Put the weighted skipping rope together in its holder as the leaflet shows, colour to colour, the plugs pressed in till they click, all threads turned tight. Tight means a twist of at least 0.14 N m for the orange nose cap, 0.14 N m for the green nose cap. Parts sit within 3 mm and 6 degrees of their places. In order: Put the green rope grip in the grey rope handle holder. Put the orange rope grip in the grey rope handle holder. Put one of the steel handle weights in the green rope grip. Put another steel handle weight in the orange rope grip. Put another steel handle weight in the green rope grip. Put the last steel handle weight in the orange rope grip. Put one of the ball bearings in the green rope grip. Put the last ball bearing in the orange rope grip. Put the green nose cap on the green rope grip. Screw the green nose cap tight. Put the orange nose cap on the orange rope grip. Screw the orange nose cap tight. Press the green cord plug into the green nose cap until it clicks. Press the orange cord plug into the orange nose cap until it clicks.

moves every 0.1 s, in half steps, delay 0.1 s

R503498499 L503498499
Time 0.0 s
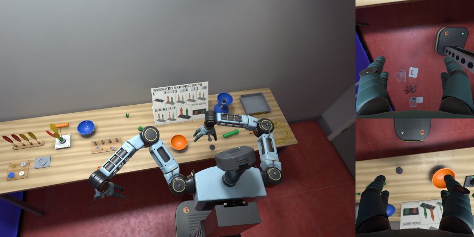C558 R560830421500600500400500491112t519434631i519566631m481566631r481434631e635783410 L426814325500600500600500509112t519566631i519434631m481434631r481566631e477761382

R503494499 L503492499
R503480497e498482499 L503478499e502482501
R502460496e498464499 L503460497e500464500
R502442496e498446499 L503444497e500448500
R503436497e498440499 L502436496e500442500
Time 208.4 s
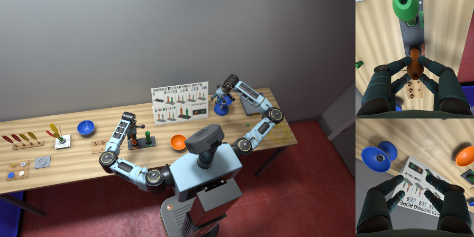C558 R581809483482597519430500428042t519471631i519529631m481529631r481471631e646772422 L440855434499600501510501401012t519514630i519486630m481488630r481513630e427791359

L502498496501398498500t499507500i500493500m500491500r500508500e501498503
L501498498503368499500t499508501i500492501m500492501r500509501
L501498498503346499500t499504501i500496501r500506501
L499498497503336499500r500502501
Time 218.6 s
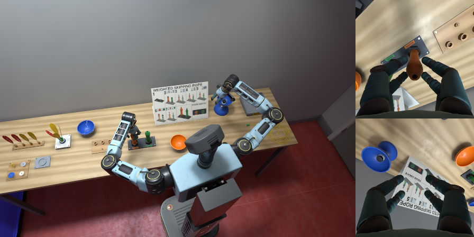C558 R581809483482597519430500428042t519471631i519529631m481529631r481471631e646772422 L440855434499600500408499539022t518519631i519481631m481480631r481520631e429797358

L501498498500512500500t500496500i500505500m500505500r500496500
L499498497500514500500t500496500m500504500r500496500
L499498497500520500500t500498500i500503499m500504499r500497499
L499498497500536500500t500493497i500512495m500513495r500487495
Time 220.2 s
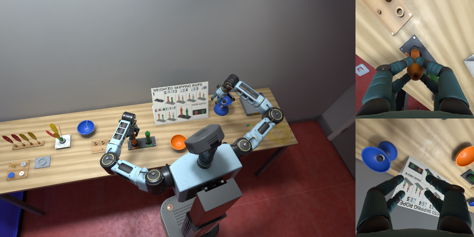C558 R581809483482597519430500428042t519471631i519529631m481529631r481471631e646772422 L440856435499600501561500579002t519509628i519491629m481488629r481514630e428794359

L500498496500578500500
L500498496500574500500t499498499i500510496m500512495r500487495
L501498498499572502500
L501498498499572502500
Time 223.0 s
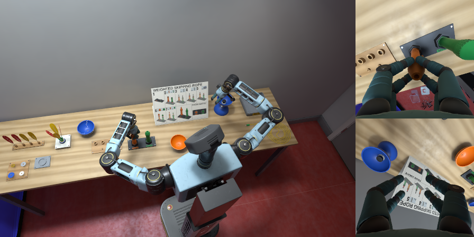C558 R581809483482597519430500428042t519471631i519529631m481529631r481471631e646772422 L440856434499600501598501480001t521509628i519492629m481491629r481514630e428792359

Lt498501500i500504498r500491497
Lt498504501i500499500m500500499r500496498
Lt498511502i500490501m500491501r500504500
Lt498515503i500484503m500485502r500510501
Lt498515503i500483503m500484503r500510501
Lt498513502i500489501m500490501r500508500
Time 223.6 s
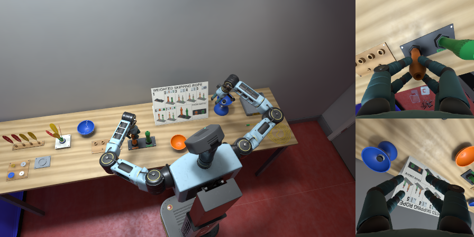C558 R581809483482596519430500428042t519471631i519529631m481529631r481471631e646772422 L440856434499600501598501480014t521515629i519485629m481485630r481519631e428792359

Lt497511502i500495501r500505500
Lt497509501i500499500r500504500
Lr500502500
Lt500498500r500499500
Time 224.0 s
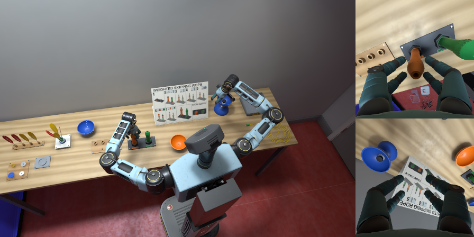C558 R581809483482597519430500428042t519471631i519529631m481529631r481471631e646772422 L440856434499600500598501480039t518530632i519475631m481475631r481527631e428792359

Lt501495500r500498500
hold
Lr500498500
hold
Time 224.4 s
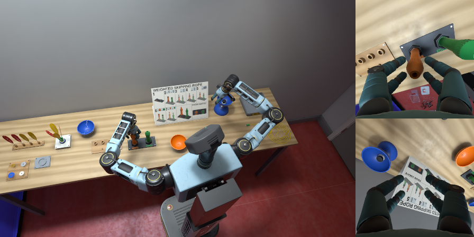C558 R581809483482596519430500428042t519471631i519529631m481529631r481471631e646772422 L440856434499600500598501480035t519526632i519475631m481475631r481526631e428792359

hold
L499484497
L499468497
L499454497
L501448498
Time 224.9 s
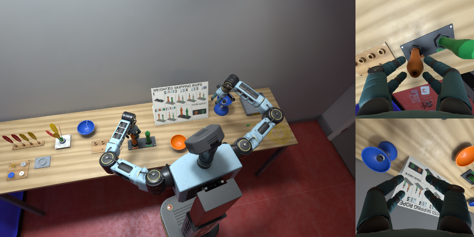C558 R581809483482597519430500428042t519471631i519529631m481529631r481471631e646772422 L440853434499600500598501480035t519525632i519475631m481475631r481525631e427791359

L501450498
L501460498
L499472497
hold
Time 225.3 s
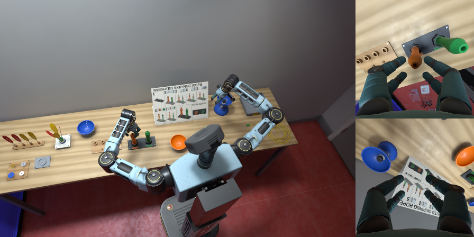C558 R581809483482596519430500428042t519471631i519529631m481529631r481471631e646772422 L440847434499600501598501480035t519525632i519475631m481475631r481525631e427789359

hold
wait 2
Lm500500501
Lt500506501i500494502m500494502r500506502
Lt500519503i500481503m500481504r500519503
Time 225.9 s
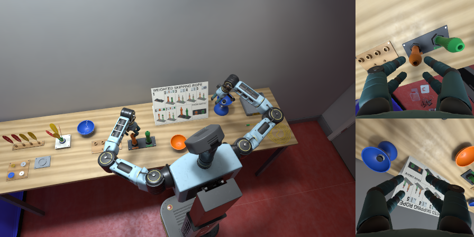C558 R581809483482597519430500428042t519471631i519529631m481529631r481471631e646772422 L440845434499600500598501480035t519525632i519475631m481475631r481525631e427789359

Lt500532502i500468502m500468502r500533502
Lt500534498i500465498m500465498r500535498
Li500474497m500474497r500526497
Lt500512497
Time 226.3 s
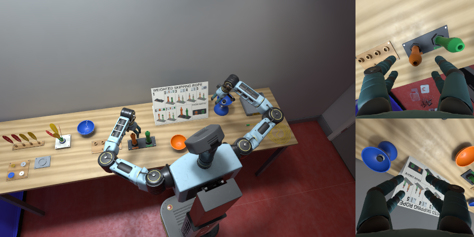C558 R581809483482597519430500428042t519471631i519529631m481529631r481471631e646772422 L440845434499600500598501480090t519554634i519449634m481449634r481552634e427789359

hold
hold
L510484511496508494500t500494500i500505500m500505500r500495500
L524470524491518487500t500488500i500511500m500512500r500489500
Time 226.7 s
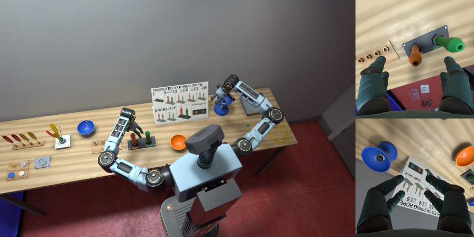C558 R581809483482597519430500428042t519471631i519529631m481529631r481471631e646772422 L440845434499600500598501480112t519566631i519435632m481434631r481565631e427789359

L555460538486528483500
L588462544486532483500t500489499i500510499m500510499r500490499
L616476539489528486500t500489499i500510499m500510499r500490499
L634492528493522492500t500489496i500510499m500510499r500490499
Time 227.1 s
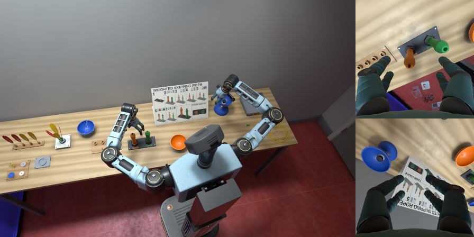C558 R581809483482597519430501428042t519471631i519529631m481529631r481471631e646772422 L448840440507600493594491467089t519552631i519447631m481447631r481553631e433787369

L643504519495516496500t500487488i500511493m500511493r500489493
L648514512498514499500t500482482i500513487m500513487r500487487
L647518510500512500500t500485485i500517483m500517483r500483483
L647520510500512500500t500489489i500514485m500514485r500486485
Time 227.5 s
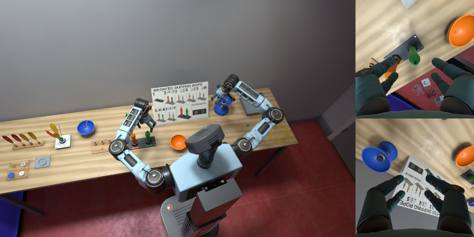C558 R581809483482597519430500428042t519471631i519529631m481529631r481471631e646772422 L467840443508599490591488459062t519536621i519459626m481459626r481541626e439788376

L648520508503512499500t500492494i500511489m500510489r500489489
L646522507503514499500t500494497i500509493m500508493r500492493
L646528502504518500500t500497499i500507496m500507496r500493496
L645532500506522501500t500498500i500502498m500502498r500498498
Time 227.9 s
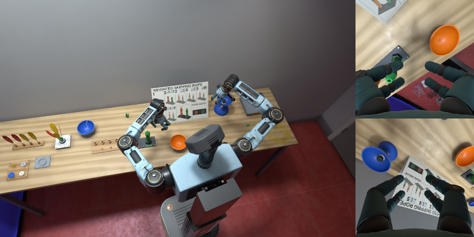C558 R581809483482597519430500428042t519471631i519529631m481529631r481471631e646772422 L490844445507599490588489454033t519523610i519474611m481474611r481526611e448791384

L644538497509526500500i500503499m500502499r500498499
L640542496511528500500t500498499i500503499m500503499r500497499
L637546494513532501500t500499500i500502500m500502500r500498500
L632550490515534500500i500501500
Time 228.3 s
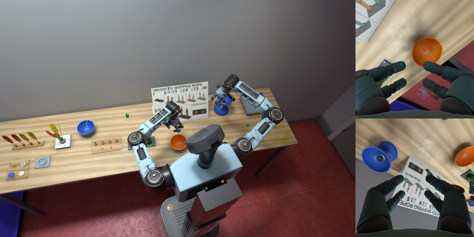C558 R581809483482597519430500428042t519471631i519529631m481529631r481471631e646772422 L512849445505600492581491443027t519521609i519478609m481477609r481523609e460793390

L618550487515534500500
L602546487515530500500
L577536489513526501500
L559528491511520500500
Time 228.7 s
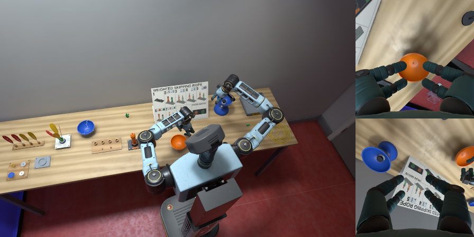C558 R581809483482597519430500428042t519471631i519529631m481529631r481471631e646772422 L531857444503600498570497429026t519521610i519479609m481479609r481521609e473796393

L536518492507514499500
hold
hold
hold
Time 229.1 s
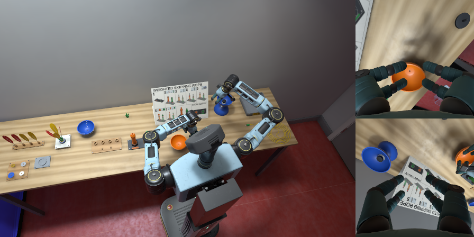C558 R581809483482596519430500428042t519471631i519529631m481529631r481471631e646772422 L538861443503600502564500423026t519521610i519479609m481479609r481521609e478797394

hold
B500499499
B503493492
B508482478
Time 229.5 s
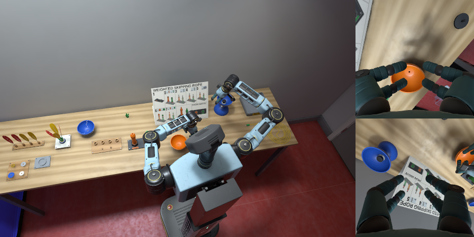C558 R581809483482597519430501429042t519471631i519529631m481529631r481471631e646772422 L539861443503600502563500422026t519521610i519479609m481479609r481521609e478797394

B514468462
B518457450
B521450442
B522447439
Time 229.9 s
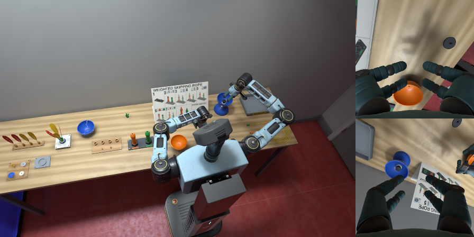C558 R607809489484597521422501437042t519471631i519529631m481529631r481471631e662772421 L561861454504600502554500416026t519521610i519479609m481479609r481521609e492797409

B521449440
B518456448
B514466459
B509479475
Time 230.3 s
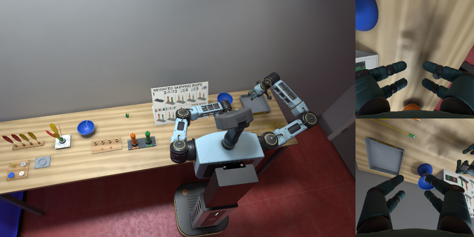C558 R649810492487596523413500450042t519471631i519529631m481529631r481471631e691772416 L597861466503600501540500408026t519521610i519479609m481479609r481521609e521797433

B505490488
B507491488
B516482474
B526469457
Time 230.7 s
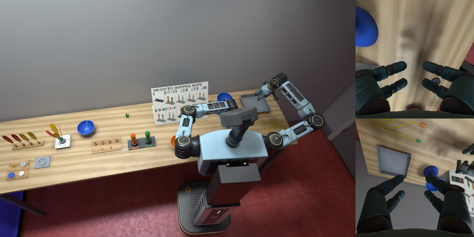C558 R657808491489596524411501454042t519471631i519529631m481529631r481471631e700772414 L605860467504600502535500406026t519521610i519479609m481479609r481521609e530797440

B534459445
B537454439
B538454438
B534458443
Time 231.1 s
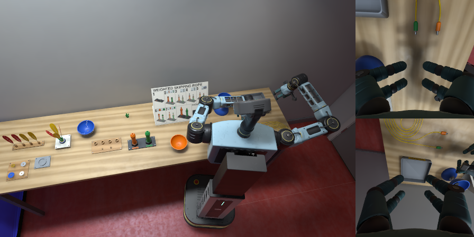C558 R695810494492597525405500469042t519471631i519529631m481529631r481471631e721772409 L639862478504600500520499402026t519521610i519479609m481479609r481521609e558797459

B528465453
B519476467
B509489484
hold
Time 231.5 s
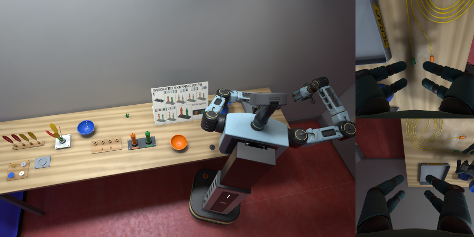C558 R722810489495596526402500481042t519471631i519529631m481529631r481471631e740772402 L665861481503600500508500400026t519521610i519479609m481479609r481521609e584797474

hold
hold
hold
hold
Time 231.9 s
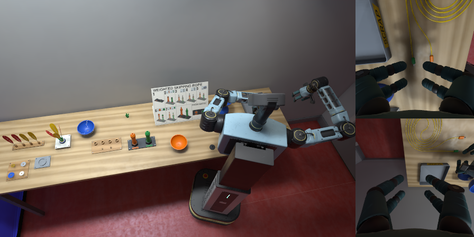C558 R720809489496596526402501481042t519471631i519529631m481529631r481471631e740772402 L663861480504600500508500400026t519521610i519479609m481479609r481521609e585797474

hold
hold
hold
hold
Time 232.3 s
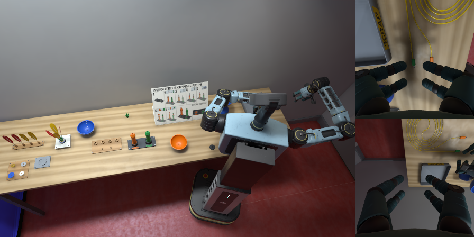C558 R721809489495596526402500481042t519471631i519529631m481529631r481471631e741772402 L664861481504600500508500400026t519521610i519479609m481479609r481521609e586797475

hold
hold
L497524507498502495500
L494550513496502489500
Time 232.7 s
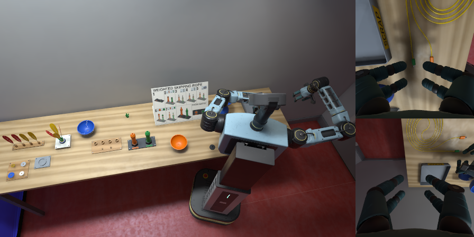C558 R721809489495596526402500481042t519471631i519529631m481529631r481471631e741772402 L664861481504600500508500400026t519521610i519479609m481479609r481521609e586797474

L482586505494498484500
L475606493495494482500
L475602491500494496500
L485584493504500511500
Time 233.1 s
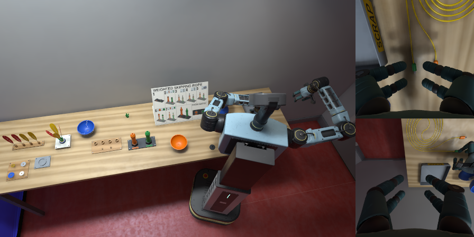C558 R721809489495597526402500481042t519471631i519529631m481529631r481471631e741772402 L662873481511599497509496400026t519521610i519479609m481479609r481521609e582803474

L495566498506502516500
L500554500
L498536499504502506500
hold
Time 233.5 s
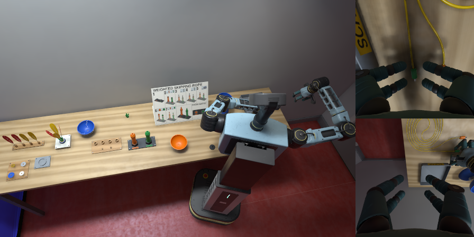C558 R722809489495596526402500481042t519471631i519529631m481529631r481471631e741772402 L661884481504600500509499400026t519521610i519479609m481479609r481521609e586807470

L496506498
hold
hold
hold
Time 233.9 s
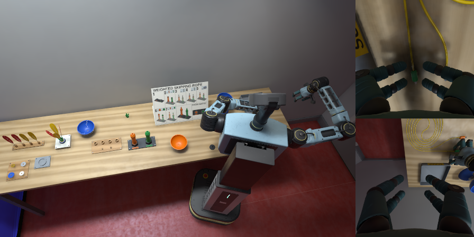C558 R721809489495596526402500481042t519471631i519529631m481529631r481471631e741772402 L661886481504600500508500400026t519521610i519479609m481479609r481521609e587808469

hold
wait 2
L496502498
L498506499
L498512499
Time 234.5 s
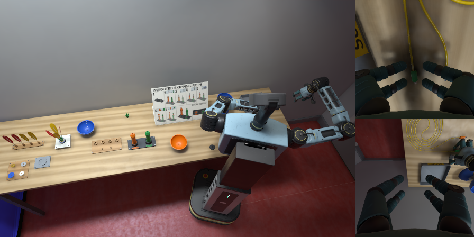C558 R721809489495596526402500481042t519471631i519529631m481529631r481471631e741772402 L661886481504600500508500400026t519521610i519479609m481479609r481521609e587808469

L498514499
L496514498
L496514498
L496514498
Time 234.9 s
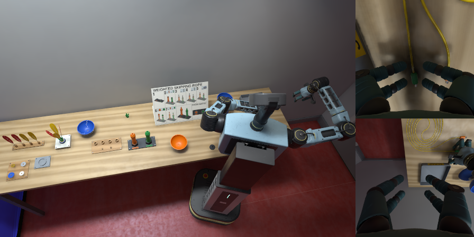C558 R721809489495596526402500481042t519471631i519529631m481529631r481471631e741772402 L661888481504600500508500400026t519521610i519479609m481479609r481521609e587808468

L498514499
L498516499
L498514499
L497512497
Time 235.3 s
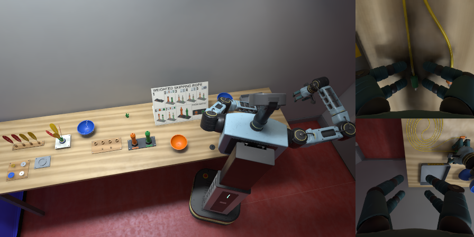C558 R721809489495596526402500481042t519471631i519529631m481529631r481471631e741772402 L661891481504600500508500400026t519521610i519479609m481479609r481521609e588809467

L496506498
L496498498
hold
hold
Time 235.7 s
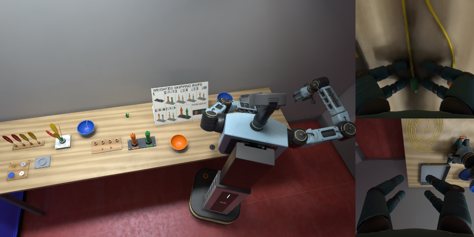C558 R721809489495596526402500481042t519471631i519529631m481529631r481471631e741772402 L661892481504600500508500400026t519521610i519479609m481479609r481521609e588810467

L498498499
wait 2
Lt500496500i500504500m500504500r500496500
L497500497t500495500i500505500m500505500r500495500
Lt500495500i500505500m500505500r500495500
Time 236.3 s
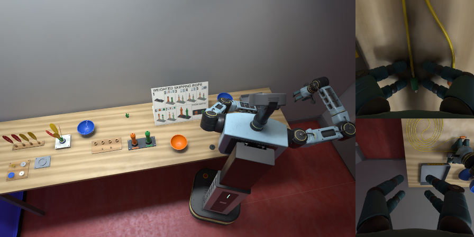C558 R721809489495596526402500481042t519471631i519529631m481529631r481471631e741772402 L661891481504600500508500400022t519519610i519480609m481480609r481520609e588810467

Lt500495500i500505500m500505500r500495500
L498500499t500495500i500505500m500505500r500495500
L498500499t500495500i500505500m500505500r500495500
Lt500495500i500505500m500505500r500495500
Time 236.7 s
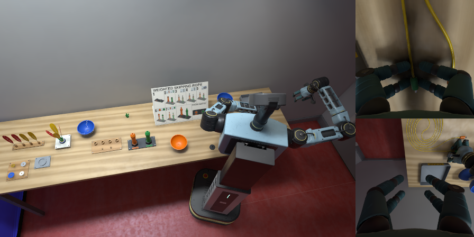C558 R721809489495596526402500481042t519471631i519529631m481529631r481471631e741772402 L661892481504600500508500400012t519513610i519485609m481485609r481515609e588810467

Lt500495500i500505500m500499500r500501500
Lt500495500i500505500m500499500r500501500
Lt500495500i500505500
Lt500495500i500505500
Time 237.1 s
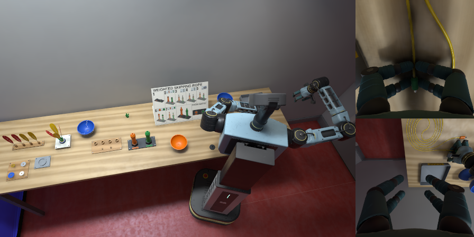C558 R721809489495596526402500481042t519471631i519529631m481529631r481471631e741772402 L661892481504600500508500400001t519507610i519491609m481486609r481514609e589810467

Lt500494499i500506499
Lt500497498i500502498m500501500r500499500
Lt500494494i500509492m500508495r500492495
Lt500490490i500516486m500515489r500485489
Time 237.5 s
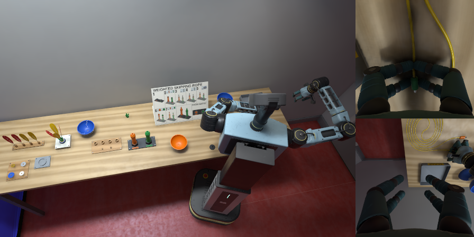C558 R721809489495596526402500481042t519471631i519529631m481529631r481471631e741772402 L661891481504600500508500400000t519505611i519491611m481486609r481514609e588810467

Lt500487488i500520482m500518485r500482485
hold
hold
L496472498i500518483r500484487
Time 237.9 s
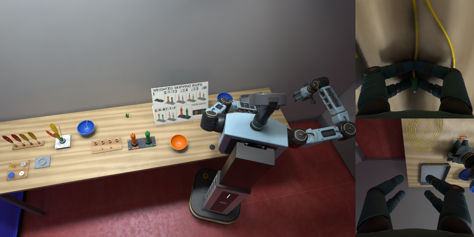C558 R721809489495597526402500481042t519471631i519529631m481529631r481471631e741772402 L661892481504600500508500400000t519504609i519493610m481488608r481511608e588810467

L496444498
L496404498
L496376498
L496356498
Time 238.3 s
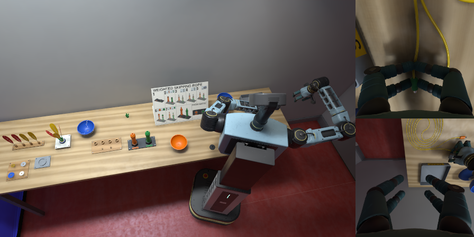C558 R721809489495596526402500481042t519471631i519529631m481529631r481471631e741772402 L661886481504600500508500400000t519504609i519493609m481488608r481511608e586807470

L496346498
L493342501501500498500
L488344508501500492500
L472362523505500478500
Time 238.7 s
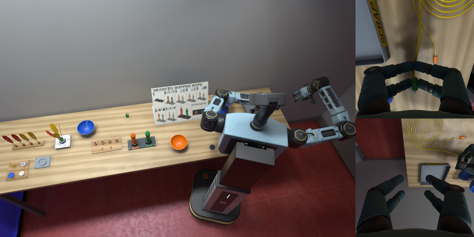C558 R721809489495596526402500481042t519471631i519529631m481529631r481471631e741772402 L661864481505600501508500400000t519504609i519493609m481488608r481511608e582798476

L457386537508500464500e392476535
L444420551510500450500
L434450558511500441500
L430468558515500437500
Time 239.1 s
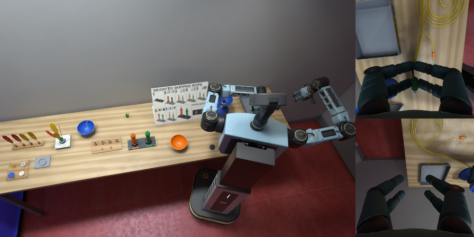C558 R721809489495596526402500481042t519471631i519529631m481529631r481471631e741772402 L657845486520598504508502400000t519504609i519493609m481488608r481511608e569792481

L428474553517498433500
L426472541521496430500
L423468529521494428500
L419460514523490425500
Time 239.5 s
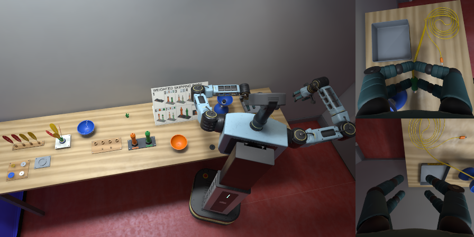C558 R721809489495596526402500481042t519471631i519529631m481529631r481471631e741772402 L647840495551585512511507401000t519504609i519493609m481488608r481511608e543797480

L414454501524488423500
L407452493524486423500
L398452487523488425500
L389458487522492427500
